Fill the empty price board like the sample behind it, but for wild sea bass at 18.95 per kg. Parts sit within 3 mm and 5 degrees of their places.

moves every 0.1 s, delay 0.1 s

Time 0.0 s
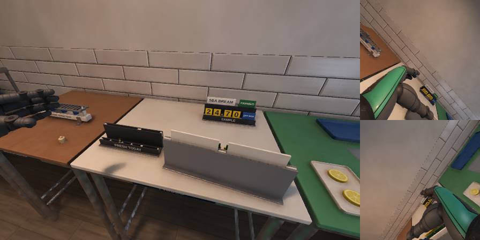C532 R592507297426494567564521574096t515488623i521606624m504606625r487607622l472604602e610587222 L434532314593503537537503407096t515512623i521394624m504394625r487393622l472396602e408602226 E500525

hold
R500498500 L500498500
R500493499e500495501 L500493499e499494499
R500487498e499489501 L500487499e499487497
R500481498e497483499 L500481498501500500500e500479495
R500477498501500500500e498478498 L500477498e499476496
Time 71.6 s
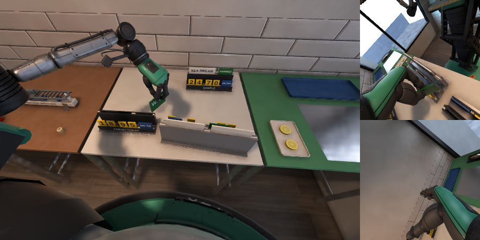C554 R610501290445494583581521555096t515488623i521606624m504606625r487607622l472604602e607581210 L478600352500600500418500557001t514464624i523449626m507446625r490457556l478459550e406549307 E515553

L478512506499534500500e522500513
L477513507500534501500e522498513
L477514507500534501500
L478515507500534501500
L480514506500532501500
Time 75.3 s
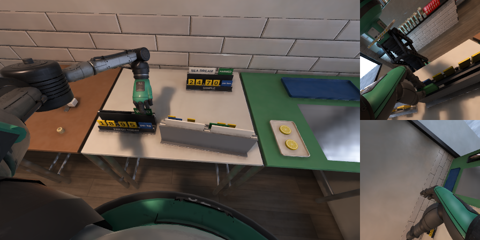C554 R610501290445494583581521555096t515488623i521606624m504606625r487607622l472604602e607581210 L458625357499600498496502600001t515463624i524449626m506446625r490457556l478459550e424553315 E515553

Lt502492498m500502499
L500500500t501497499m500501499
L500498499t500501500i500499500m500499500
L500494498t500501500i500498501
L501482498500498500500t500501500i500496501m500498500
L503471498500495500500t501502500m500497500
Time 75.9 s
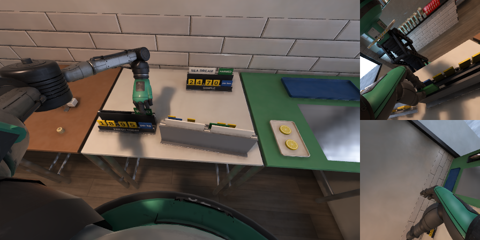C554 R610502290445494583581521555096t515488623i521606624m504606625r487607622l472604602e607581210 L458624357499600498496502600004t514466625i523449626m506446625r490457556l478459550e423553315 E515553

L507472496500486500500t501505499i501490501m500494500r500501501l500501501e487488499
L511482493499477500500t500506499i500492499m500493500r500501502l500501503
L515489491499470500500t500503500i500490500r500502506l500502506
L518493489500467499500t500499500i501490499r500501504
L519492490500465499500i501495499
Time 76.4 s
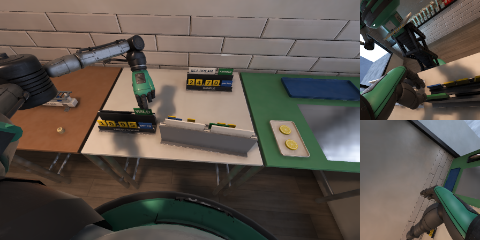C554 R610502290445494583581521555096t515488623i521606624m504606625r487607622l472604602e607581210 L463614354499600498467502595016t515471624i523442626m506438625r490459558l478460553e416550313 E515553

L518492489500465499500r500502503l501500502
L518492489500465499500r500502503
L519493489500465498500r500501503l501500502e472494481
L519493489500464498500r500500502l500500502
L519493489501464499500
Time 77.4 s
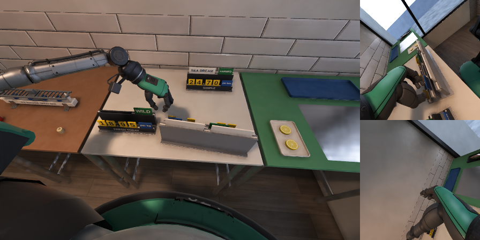C554 R610501290445494583581521555096t515488623i521606624m504606625r487607622l472604602e607581210 L482606344501600499400501501017t515469624i524437625m506437625r490460566l478461559e393545296 E515553

L520493488500465499500
L520493488500465499500
L520493489500465499500
L519493490500464500500e513508513
L519493490500464500500e521510519
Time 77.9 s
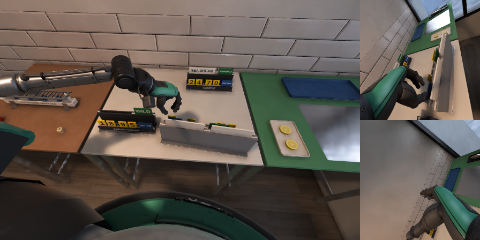C554 R610501290445494583581521555096t515488623i521606624m504606625r487607622l472604602e607581210 L492603338501600501417502444017t515469624i524437625m506437625r490460566l478461559e392545295 E515553

L520492490501464500500e527515523
L519493491501465500500
L517494491501468500500
L515496492500473500500
L510506494500481500500
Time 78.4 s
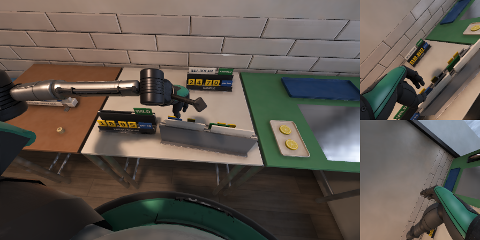C554 R610502290445494583581521555096t515488623i521606624m504606625r487607622l472604602e607581210 L501600333501600503464503407017t515469624i524437625m506437625r490460566l478461559e405553305 E515553

L506515497500489501500
L502514499500495501500
L500506500
hold
hold
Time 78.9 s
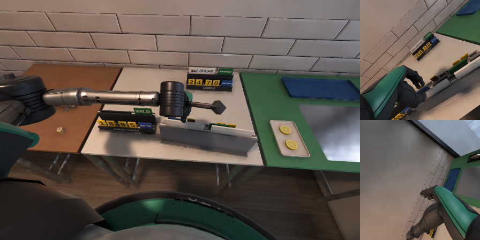C554 R610502290445494583581521555096t515488623i521606624m504606625r487607622l472604602e607581210 L504603331500600503482503402017t515469624i524437625m506437625r490460566l478461559e414558308 E515553

hold
hold
L500512500t500496500i500504500m500504500
L500523500
L500525499i500504500m500504500
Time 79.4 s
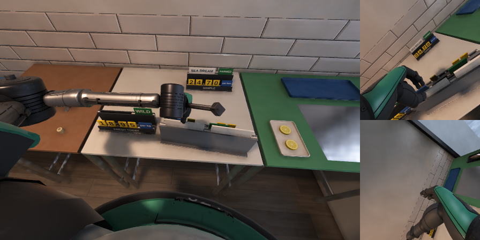C554 R610502290445494583581521555096t515488623i521606624m504606625r487607622l472604602e607581210 L504607331499600503482503402013t515467624i524439625m506439625r490460566l478461559e413558308 E515553

L501518500t500497500i500504500m500504500e501503499
L500509500t500497500i500504500m500504500
L500503500t500497500i500505500m500504500
Lt500496500i500505500m500504500
Lt500501500i500505500m500505500
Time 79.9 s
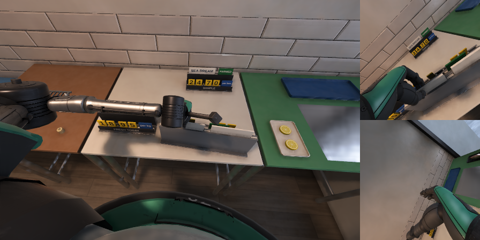C554 R610502290445494583581521555096t515488623i521606624m504606625r487607622l472604602e607581210 L504613331500600503482503402003t515463624i524445625m506445625r490460566l478461559e414561307 E515553

Lt500498499i499501499m500501499
Lt500492497i499502498m500501498r500500498l501500498
Lt501490497m500501498r500500497
L499492501499501500500i499503499m500502499l501500497
L497478501500503500500t501493498m500503499r500500497
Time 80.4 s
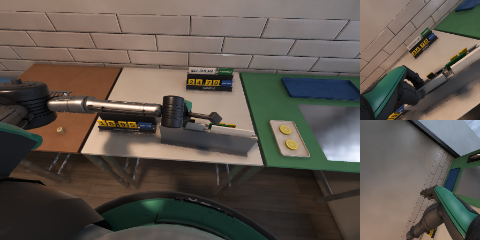C554 R610502290445494583581521555096t515488623i521606624m504606625r487607622l472604602e607581210 L504613331499600503482503402002t515462624i524445625m506445625r490460564l479461558e414561307 E515553

L492472503500509500500r500500497l500500498
L484480506500518500500i499505498m500504498r500500497l500500498
L475491509500526500500
L470498510500531500500r500500497l500499498
L468500511500534500500
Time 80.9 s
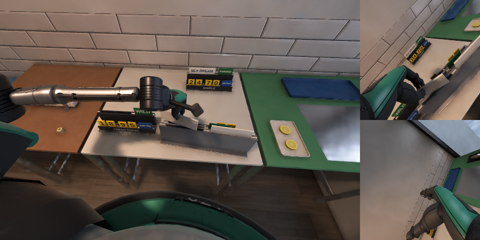C554 R610502290445494583581521555096t515488623i521606624m504606625r487607622l472604602e607581210 L497605334500600503455502411001t515462624i524446625m507445625r491460560l479461554e402553303 E515553

L467500512500535500500i499503499r500499498l500499498
L468500512500534499500
L469500512500533499500
L469499513500533500500r499499499l500499499
L469500513500533500500
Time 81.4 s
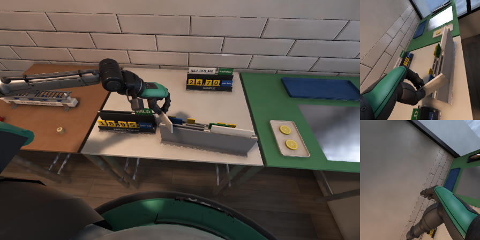C554 R610502290445494583581521555096t515488623i521606624m504606625r487607622l472604602e607581210 L481605339502600502413502451001t515462624i523445625m507446625r491459558l479459552e387541289 E515553

L469500513500534500500
L469500512500535500500r500499499
L470500511500535500500
L470500511499535500500
L469500511499536500500e513503518
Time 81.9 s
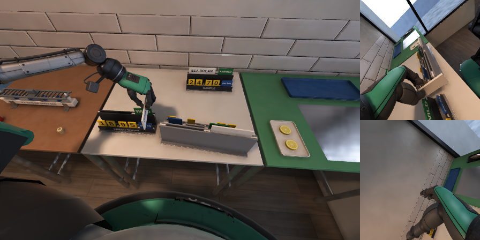C554 R610502290445494583581521555096t515488623i521606624m504606625r487607622l472604602e607581210 L465605346503600500400503507001t515462624i523445625m507446625r490458556l478458551e386540288 E515553

L469500511500536500500e516504521
L469501511500535500500
L469502511500535501500
L469501511500536502500
L469500511500536502500
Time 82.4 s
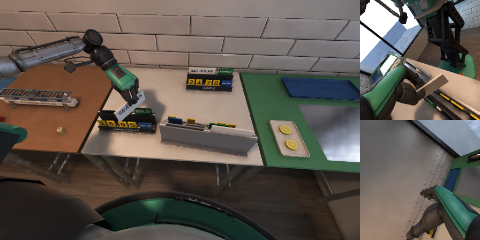C554 R610502290445494583581521555096t515488623i521606624m504606625r487607622l472604602e607581210 L449605351504600498423504563001t515462624i523445625m507446625r490458556l478458551e394543297 E515553

L469500512500535502500
L469501512500535502500
L469501511500535502500e520496517
L469501511500535502500
L471504511500532502500
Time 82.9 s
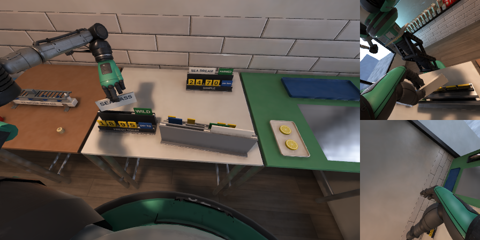C554 R610502290445494583581521555096t515488623i521606624m504606625r487607622l472604602e607581210 L434605357502600496473504596001t515462624i523445625m507446625r490458556l478458551e404544307 E515553

L476514509500527502500
L482523506500520502500
L490528504501511502500e510506505
L496525502501505502500e508505503
L499514500
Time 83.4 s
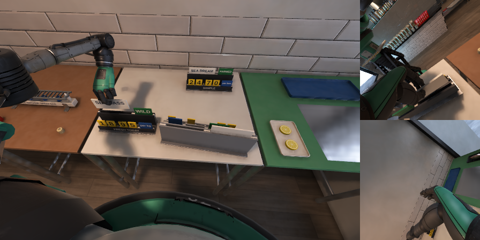C554 R610502290445494583581521555096t515488623i521606624m504606625r487607622l472604602e607581210 L424615360500600496507504600001t515462624i523445625m507446625r490458556l478458551e410545311 E515553

hold
L500499500
hold
hold
hold
L501503500499501500500
